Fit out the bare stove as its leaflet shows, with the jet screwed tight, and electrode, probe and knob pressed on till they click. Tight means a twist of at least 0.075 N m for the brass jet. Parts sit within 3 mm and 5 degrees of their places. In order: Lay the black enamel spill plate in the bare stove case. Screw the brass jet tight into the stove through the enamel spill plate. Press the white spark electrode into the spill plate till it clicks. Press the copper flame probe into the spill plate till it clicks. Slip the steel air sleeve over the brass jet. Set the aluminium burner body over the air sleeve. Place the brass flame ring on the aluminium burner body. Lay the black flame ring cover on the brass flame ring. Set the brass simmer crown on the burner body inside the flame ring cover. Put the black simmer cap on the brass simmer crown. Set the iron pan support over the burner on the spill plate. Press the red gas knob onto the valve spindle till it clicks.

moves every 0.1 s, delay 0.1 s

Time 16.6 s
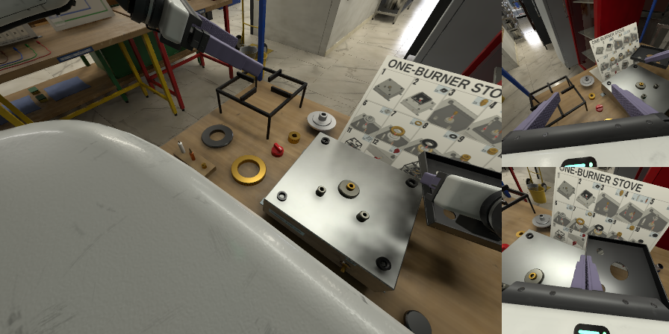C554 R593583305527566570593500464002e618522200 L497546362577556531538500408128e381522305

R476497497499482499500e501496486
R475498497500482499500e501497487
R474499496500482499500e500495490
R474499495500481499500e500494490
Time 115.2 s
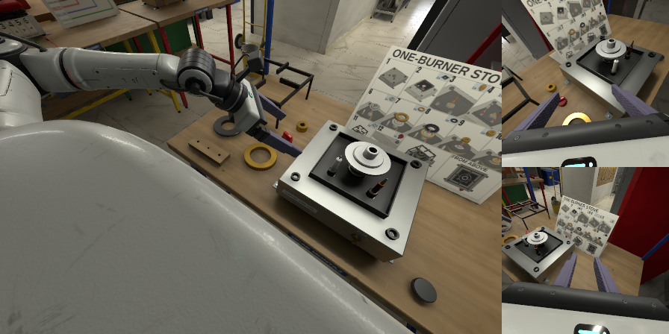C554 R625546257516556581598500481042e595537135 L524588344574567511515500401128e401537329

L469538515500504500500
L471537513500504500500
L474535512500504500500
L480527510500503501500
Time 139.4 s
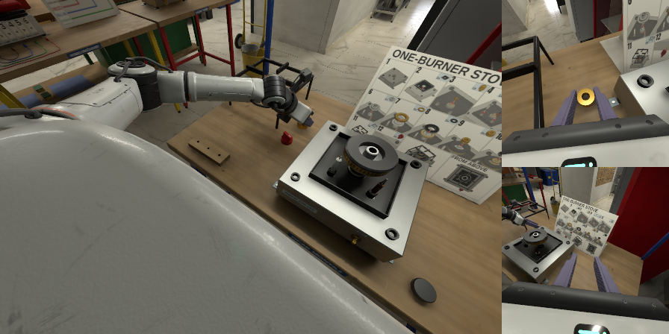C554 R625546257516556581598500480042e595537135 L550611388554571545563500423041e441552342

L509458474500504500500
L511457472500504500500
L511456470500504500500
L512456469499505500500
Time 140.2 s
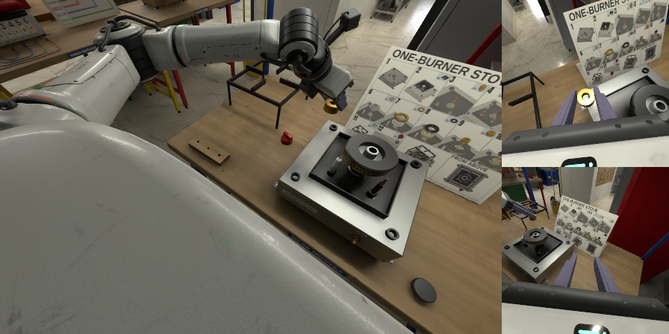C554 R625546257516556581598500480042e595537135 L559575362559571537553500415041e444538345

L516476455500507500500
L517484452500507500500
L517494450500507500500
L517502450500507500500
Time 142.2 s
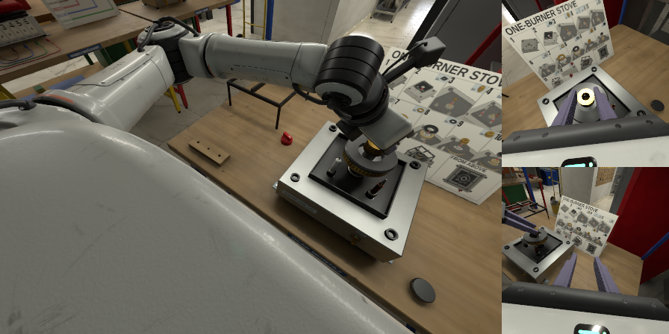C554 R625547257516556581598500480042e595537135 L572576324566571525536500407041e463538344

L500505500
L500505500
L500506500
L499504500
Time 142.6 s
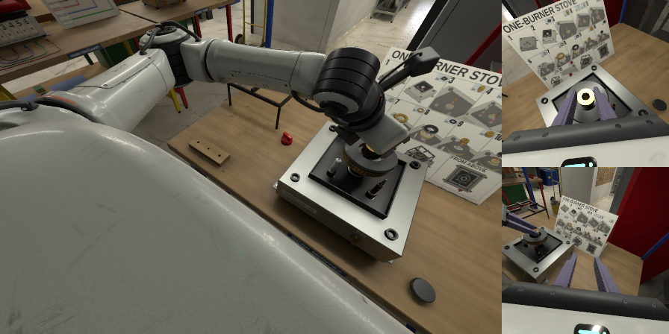C554 R625547257516556581598500480042e595537135 L572578324566571526536501407041e463539344

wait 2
L500501500
hold
L500501500500500500518
hold
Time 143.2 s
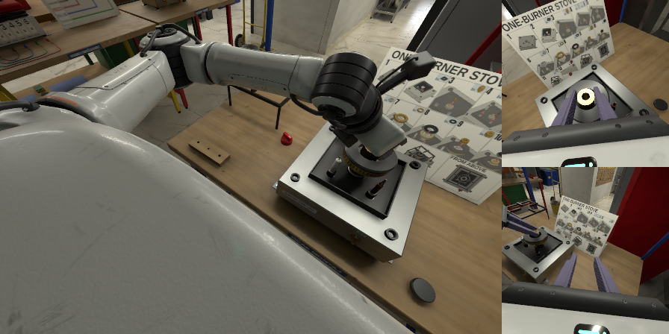C554 R625547257516556581598500480042e595537135 L572579324566571526536501407041e463540344

hold
hold
hold
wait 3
R495511500499496500534 L497489499
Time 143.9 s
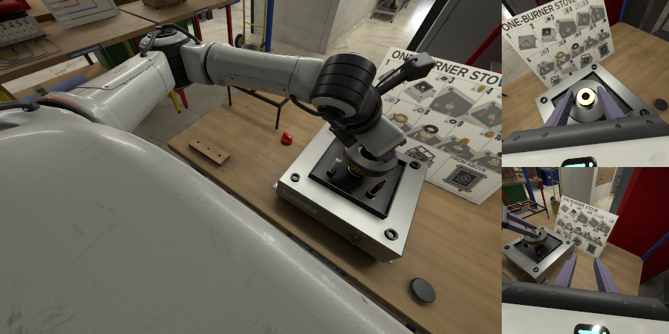C554 R625547257516556581598500480042e595537135 L572579324566571526536501407059e463540344

R488524500498492499500 L492479498
R482536500497488499500e495507496 L484476503500500499500
R477544499497484499500 L475477509e472487504
R475548500497483500500 L466481516501499498500e459489503
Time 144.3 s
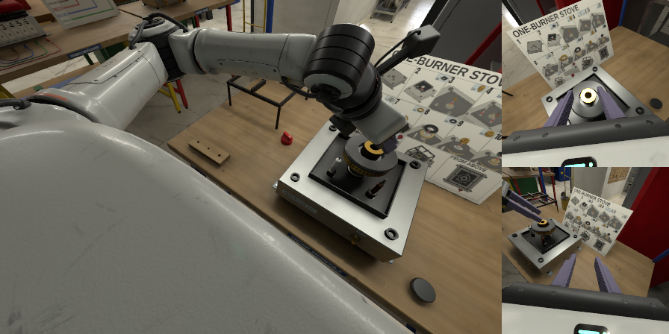C554 R619558257506559581600499494057e594538134 L567571325566570526536500407059e460536345

R475550499496483500500 L460484520501499497500
R475551499495482499500 L458487522501500497500
R475551498496482499500 L458486523501500498500
R475551498496482499500 L458486522501499498500
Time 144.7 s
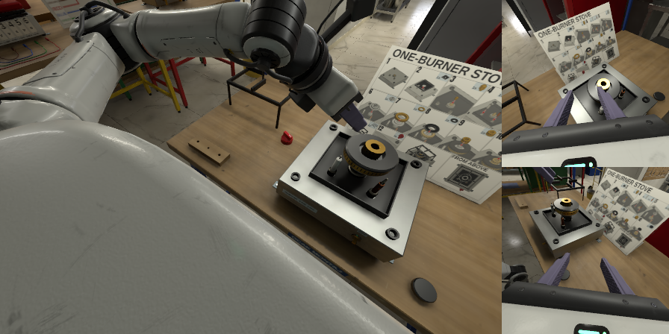C554 R608580257485563576598498521076e594538134 L550563334569567527537500407059e438533345

R476551497496483499500 L458486522501499497500
R476549497496483499500 L458487523501500497500
R478545497496484499500 L458487523501500497500
R484535498497488499500 L458486522501500498500
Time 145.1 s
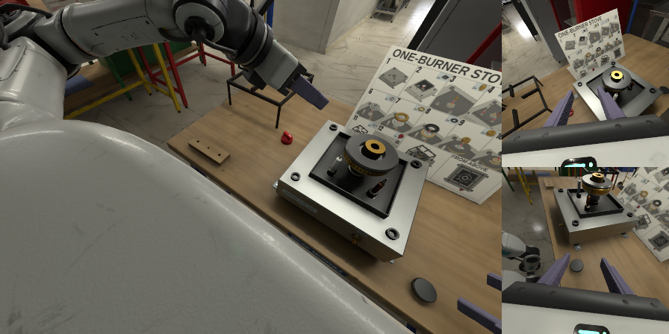C554 R597602256467567566589499545076e600535140 L531557344572563529537500407059e414532337

R489525498497492499500 L458486522501499498500
R494513499498496499500 L457486523501499497500
L458486523501500497500
L460486521501500497500
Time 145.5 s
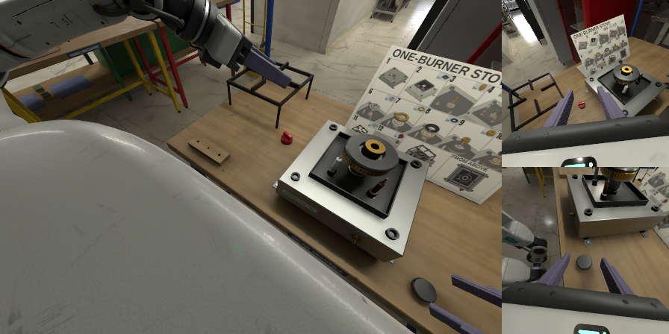C554 R593611255461570560584500554076e606533147 L513551354574560531538500408059e393530322

L463488520501499498500
L471491516501499498500e486500479
L481494511e491503487
L490497505
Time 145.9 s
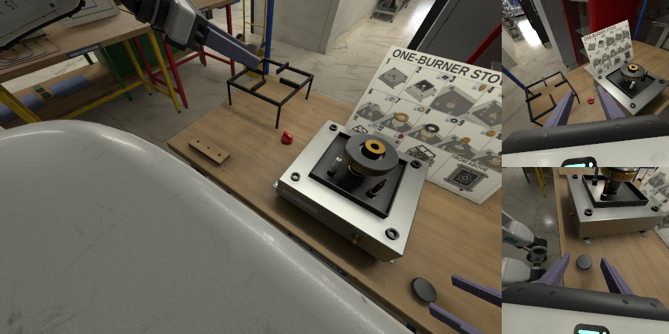C554 R593611255461570560584500554076e606533147 L499546362576556532539500408059e383529309

hold
hold
hold
R497509504
R494519507
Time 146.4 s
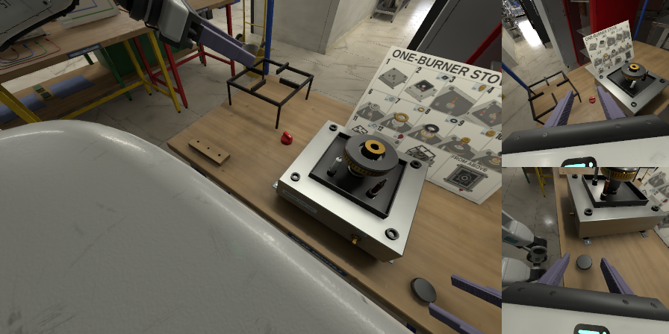C554 R593611255461570560584500554076e606533147 L497546362576556532539500408059e382530307

R494522508
R495518508
R497511505
hold
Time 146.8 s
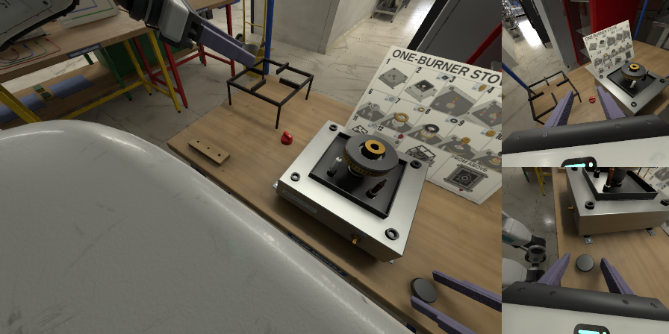C554 R591619259461570560584500554076e610533154 L497546362576556532539500408059e382530307

hold
R500500499500499500460
R500500500500499500460
R500500500500500500460
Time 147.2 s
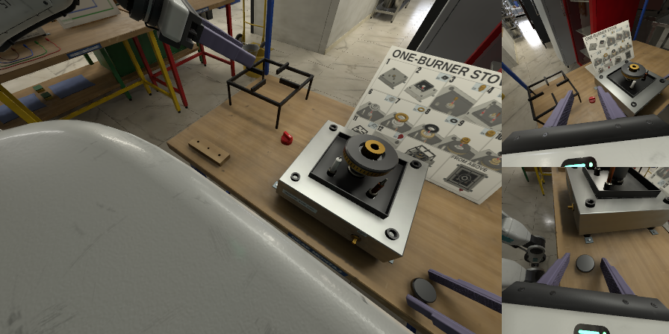C554 R590620259461570560584500555076e610534155 L497546362576556532539500408059e382530307

hold
hold
R500500500500500500460
R500500500500500500490
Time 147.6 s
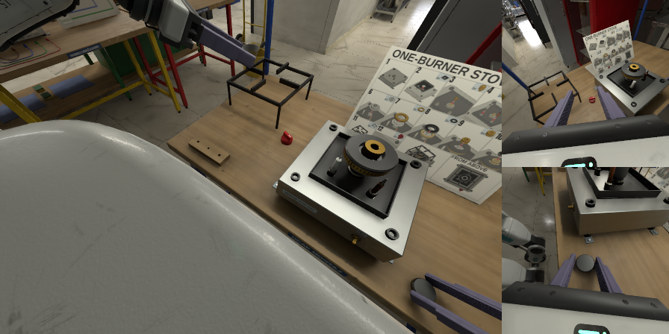C554 R590620259461570560584500555045e610534155 L497546362576556532539500408059e382530307

R500500500500500500490
R500500500500500500490
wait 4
R500489500
R499478502
R497468509500501500500
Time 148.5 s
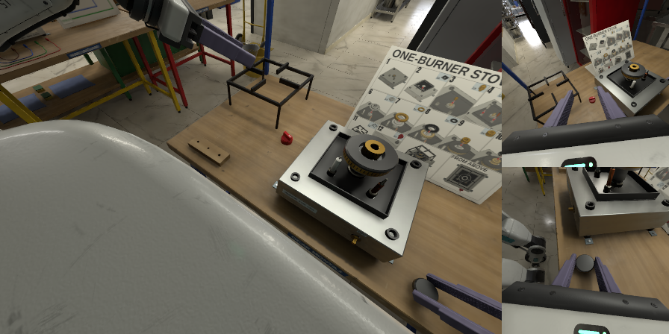C554 R590617259461570560584500555044e610533154 L497546362576556532539500408059e382530307

R495464516500502500500
R493461522500503500500
R491459526501503500500
R490458528501504500500
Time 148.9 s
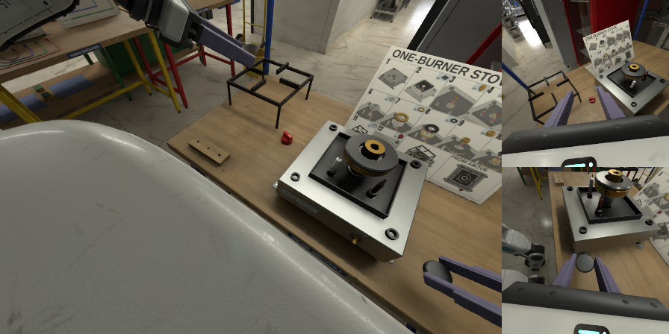C554 R588601267463570561586500552044e610531153 L497546362576556532539500408059e382530307

R490458528500504501500
R490459529500504501500
R489460530501504500500
R489463531501504500500
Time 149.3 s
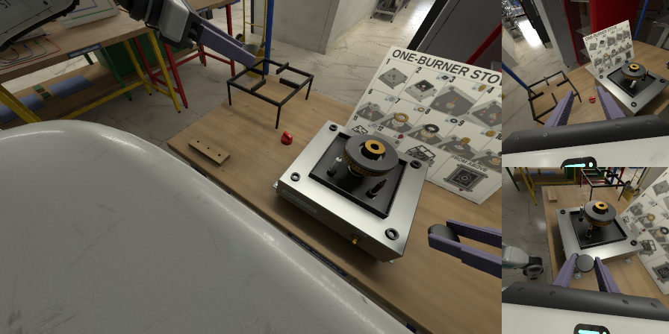C554 R584583279467570563589500546044e613526161 L497546362576556532539500408059e382530307

R489465534500505500500
R488469538500505500500
R486474541501506500500
R485482543501506501500e499473544
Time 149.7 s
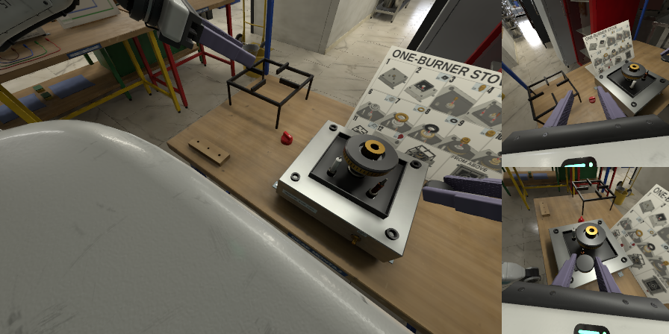C554 R579569295471570565592500540044e616517176 L497546362576557532539500408059e382530307

R485490545501506500500
R486498547501507500500
R486503546500507500500
R488507538500506500500
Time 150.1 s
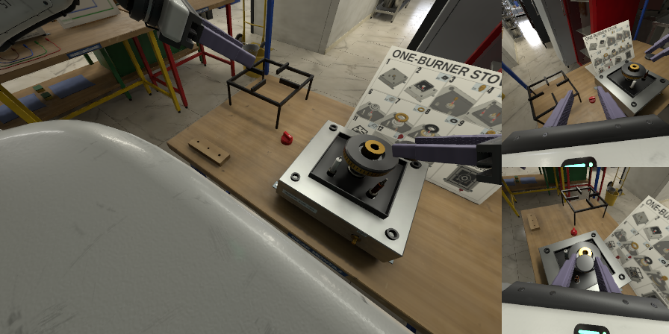C554 R572566315477570568595500531044e615506197 L497546362576557532539500408059e382530307

R491510529501504500500
R495514516501502500500
R499516506
R501511501
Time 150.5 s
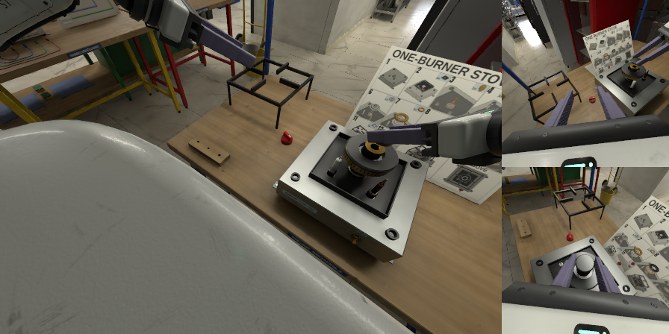C554 R569571325481570569596500527044e611504212 L497546362576557532539500408059e382530307

hold
R500501499500501500500
hold
hold
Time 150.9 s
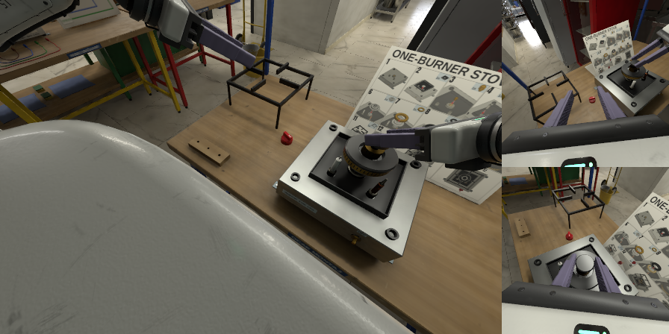C554 R569573325481570569597500526044e611505213 L497546362576556532539500408059e382530307

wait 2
R500500500
R501502500
R501504500
R500505500
R500505500e499499501
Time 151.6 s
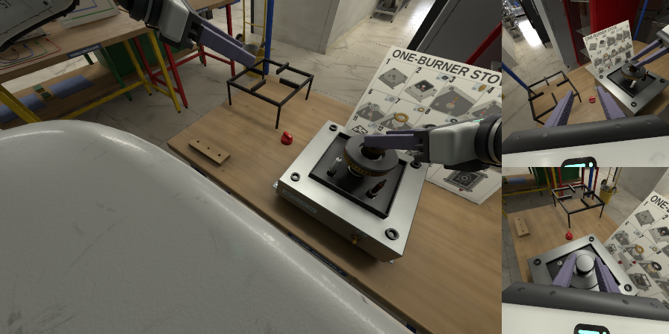C554 R569574325481570569597500526044e611506213 L497546362576556532539500408059e382530307

R500505500500499500500
R500504500
R500505500
R500504500
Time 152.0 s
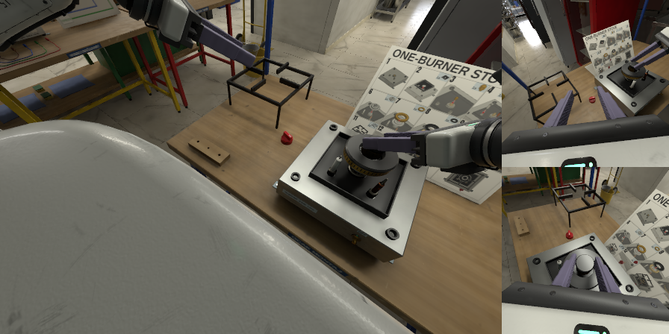C554 R569575325481570569596500527044e611506213 L497545362576556532539500408059e382530307

hold
hold
R500500500500500500519
hold
hold
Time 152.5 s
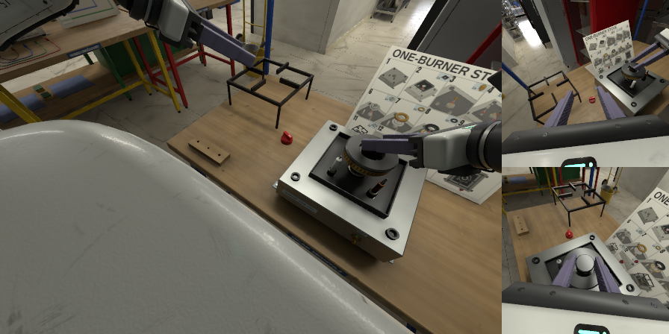C554 R569576325481570569596500527044e611506214 L497545362576556532539500408059e382530307

hold
hold
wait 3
R501490496 L509505507500500500540
R503480492 L520511514500499500540
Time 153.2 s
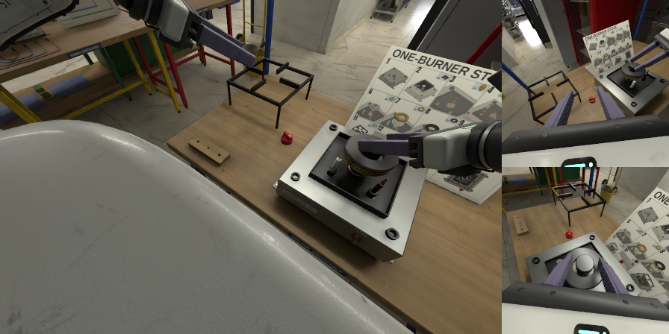C554 R569576325481570569596500527063e611506214 L497545362576556532539500408059e382530307

R509476485501502500500 L530518520500499501540
R516477478501504500500 L536521524500498501540
R524481470502505500500e506496458 L540522526500498500530
R529486465503507500500e506501451 L541523528500498500500
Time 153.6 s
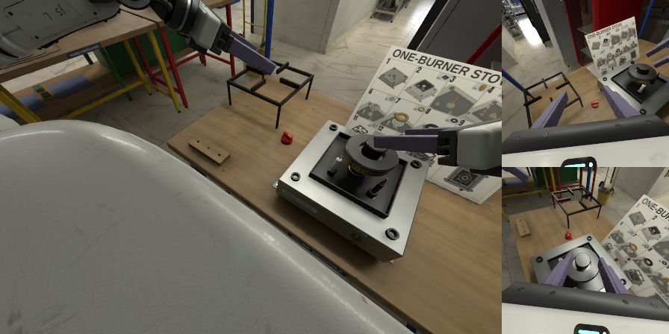C554 R573567319483569571597500523063e613503204 L509552370575557533540500408099e391530319

R532488463503508500500e505508447 L541523528500497501500
R533488462502508501500e502513446 L541523528
R533489462502507501500e499517446 L541523528500498500500
R533489462502507500500 L541524528500497500500
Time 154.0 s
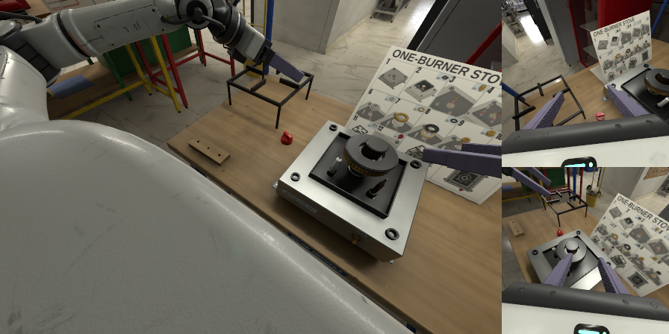C554 R586561303491565575599499512063e614506181 L527562382574558534542500409108e407534333

R533489462502508500500 L541523528501497500500
R533488462503508500500 L540523529501497500500
R533488462503508500500 L539523528500497501500e545506513
R533488461502508500500 L537521526
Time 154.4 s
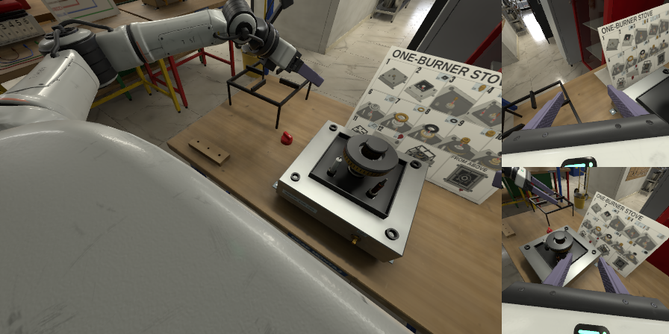C554 R600556286500562579600499501063e611518159 L545573394572559537545500411108e426539342

R533489461502508500500 L529514521501498500500
R533488462502508500500 L519511514
R531489464502507500500 L510506508
R530490466502507500500e483529482
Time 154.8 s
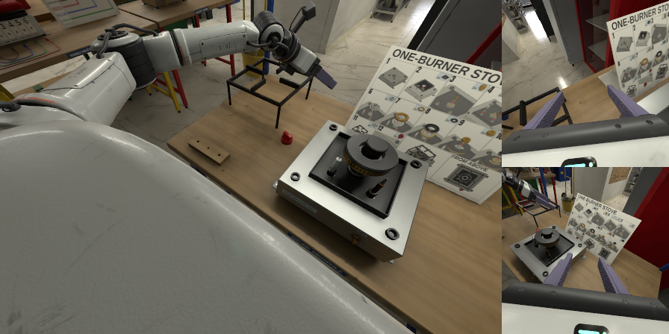C554 R614550270509558581599499489063e603532143 L558580403571559538547500412108e442541345

R524492473502506500500
R516494482501504500500
R508498491500502500500
hold
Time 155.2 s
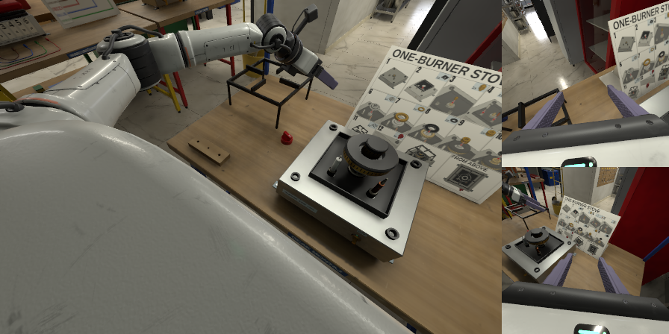C554 R624546258516556581598500481063e597542137 L559580403571559538548500412108e443541345

R501500500
hold
B501500501
B505500509
B512500523
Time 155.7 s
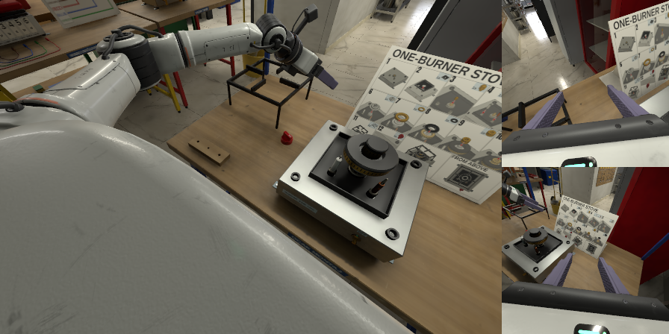C554 R625546257516556581598500480063e597542137 L559580403571559539548500412108e443541345

L499501501 B521501540
R500500503 B529502553
R500500503 L499501502 B535502563
L499501501 B537502568
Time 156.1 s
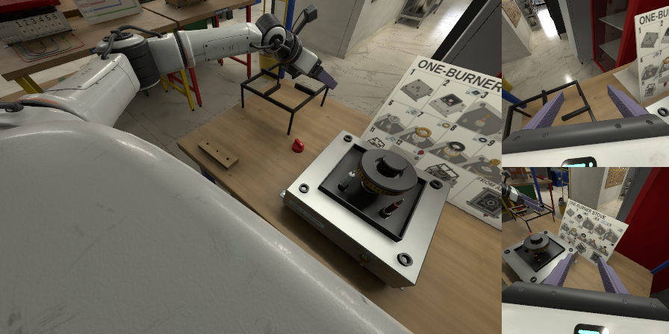C554 R625546257516556581598500480063e597542138 L558580403571559539548500412108e443541345

B537502568
R499500500 B535502564
B530502556
B524501544
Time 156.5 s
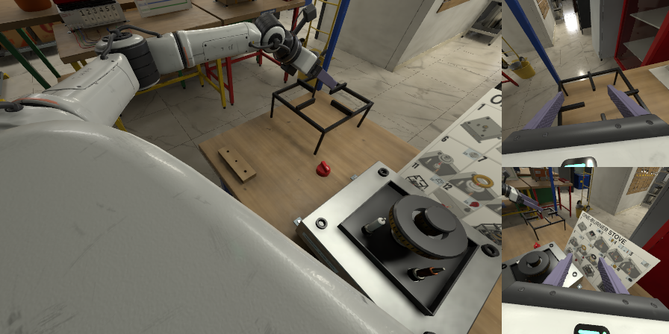C554 R625546257516556581598500480063e597542137 L558580403571559539548500412108e443541344

L500499499 B515500529
R500499498 L501499499 B506500513
R500499496 L502499498
R500499497
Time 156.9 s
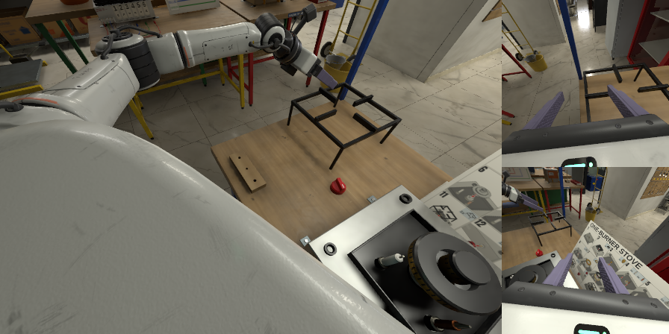C554 R625546257516556581598500480063e597542137 L558581403571559538548500412108e443541344

hold
hold
hold
L500499500
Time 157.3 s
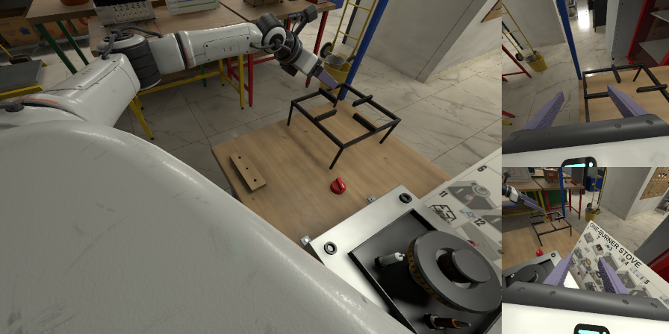C554 R625546257516556581598500480063e597542137 L559581403571559538548500412108e443541345

hold
hold
R496504510500498500477 L506505494
R492509522500496500500 L513510488500501500500
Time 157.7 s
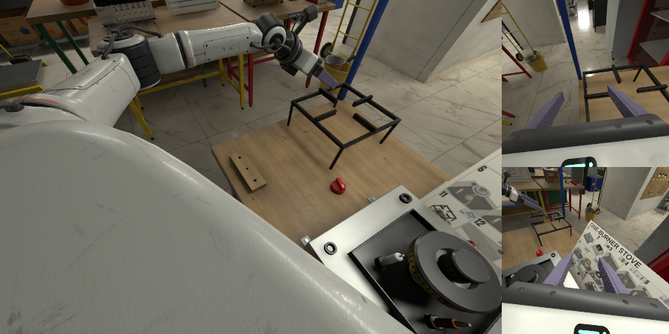C554 R625546257516556581598500481063e597542137 L559580403571559539548500412108e443541345

R488514534500494500500 L515512486
R485516542500492500500 L512510489
R482517546500491500500 L507506493
R482518548500491500500
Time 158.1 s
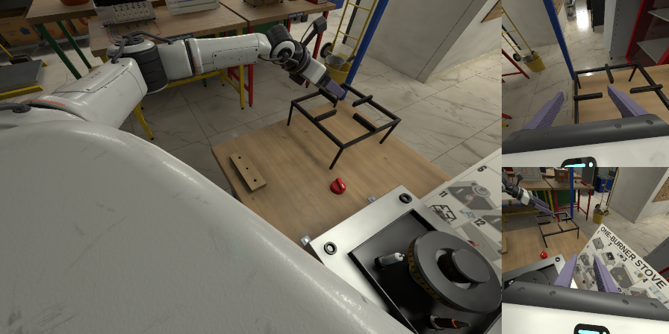C554 R619553273508556582600500491040e603533143 L565585398571559538547500412108e446543345

R482518548500491500500
R482517548500491500500
R482518547500491500500
R482518548500491500500
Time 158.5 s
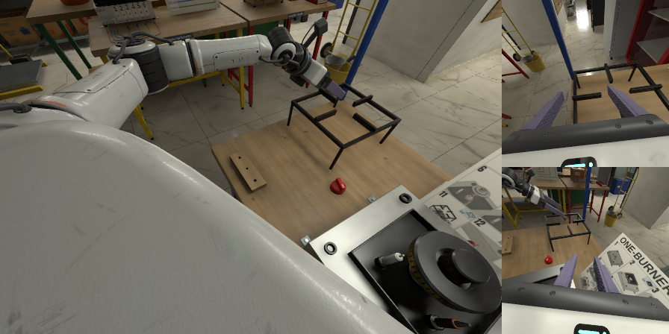C554 R611560294496557582600500505040e612519161 L565585397571559538547500412108e447544344

R482518548501491499500
R482517548501491499500
R482517547500491500500
R482517547500490500500
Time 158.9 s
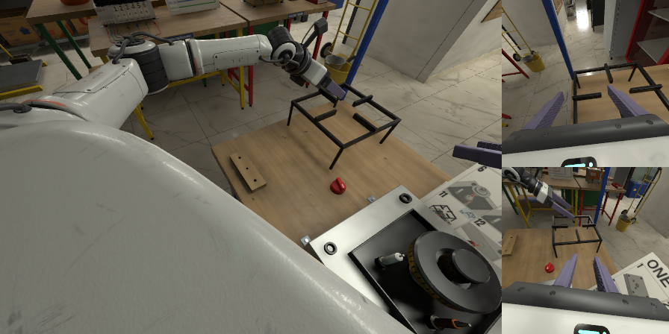C554 R604568315485557581598500519040e617516184 L565585397571559538547500412108e447543344

R483518548501490500500
R483518548501491500500
R482517547500492500500
R482517547500491499500
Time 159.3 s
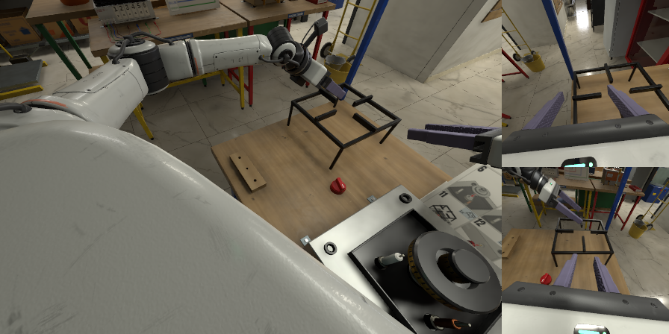C554 R596576336473557577595500533040e617524206 L565585397571559538547500412108e447543344

R484517546501491499500
R485516542501492500500
R488512533500494500500
R492508523500496500500
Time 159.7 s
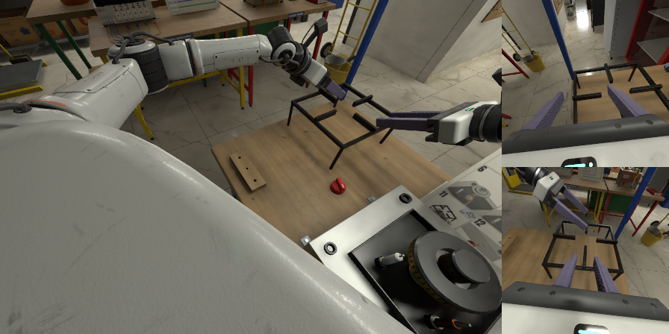C554 R589584354463558573589500545040e610536228 L565585397571559538547500412108e447543344

R496504512
R499501504
hold
hold
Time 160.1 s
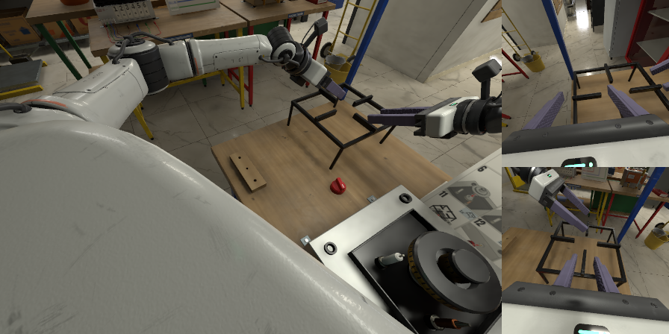C554 R588585359461558572588500547040e604539236 L565585397571559538547500412108e447543345

hold
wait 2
R498506503 L503508502
R496512506 L507516503
R495516508 L508519504
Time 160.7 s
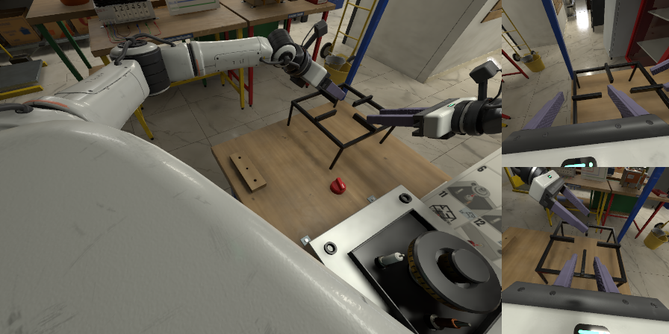C554 R587587360462558572588500547040e604539237 L566587398571559538547500412108e447544345

R496516508 L507516504
R495515507 L504510502
R496511506
R498506503
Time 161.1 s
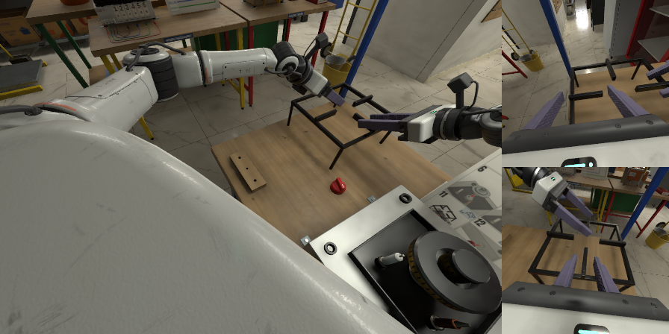C554 R585593363461558572588500547040e600543240 L568593399571559538547500412108e451547344

hold
R500500500
R500500500500499500460 L500499500500500500460
L500500500500500500460
L500500500500500500460
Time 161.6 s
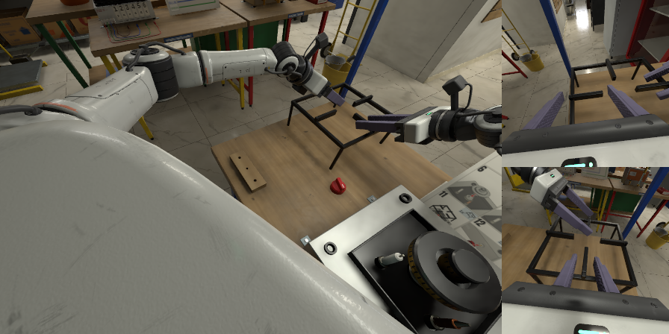C554 R585594363461557572588500547040e599544241 L568593399571559538547500412108e451547344

hold
L500500500500500500460
L500500500500500500460
L500500500500500500490
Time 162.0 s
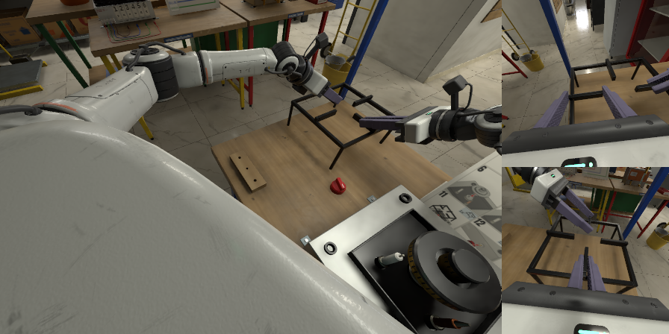C554 R585594363461557572588500548010e599544242 L568593399571559538547500412083e451547344

R500500500500500500500 L500500500500500500490
L500500500500500500490
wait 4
R500490500 L500490500
R500479498 L500479498500499499500
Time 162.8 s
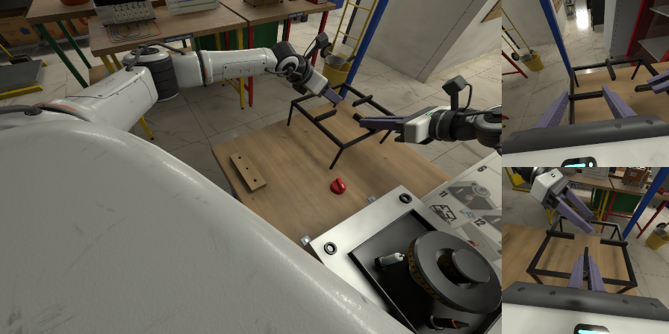C554 R585594363461558572588500547010e599544241 L568593399571559538547500412083e451547344

R501467490501498500500e512480491 L498467489501497499500
R501464480501496500500e517478481 L496462478502496499500
R500466473501495501500 L494465470501495499500
R500470470500494501500 L493469467500494499500e489490501
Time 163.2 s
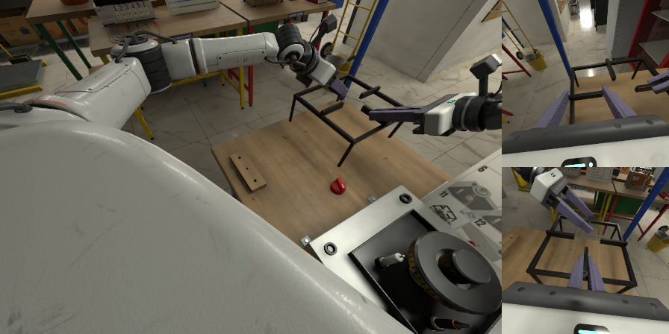C554 R585582358458558570586499551010e604537237 L567581392569560541551500414083e448543344

R501468469500494501500 L493467465501494499500e492486501
R501468468500494501500 L493467464501494499500
R500469468500494501500 L493469464501494499500
R500470469500494501500 L493469465501494499500
